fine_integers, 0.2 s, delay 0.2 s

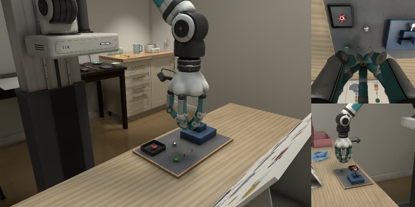R 671 -6 106, 0 0 -100, 87 50 0, 13, tips 0 -14 146, 14 -4 147, 9 12 147, -8 11 147, -13 -4 147. Camera 976 -510 368, -60 73 -33, 77 64 -2
67052,-648,10595,15749,27153,18,1252,0,-1436,14615,1373,-435,14652,867,1157,14670,-828,1124,14713,-1317,-404,14655

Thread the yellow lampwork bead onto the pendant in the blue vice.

65309,7242,15166,15771,27188,-25,0,0,-1035,14408,789,-258,14330,438,574,14315,-431,608,14304,-741,-234,14323
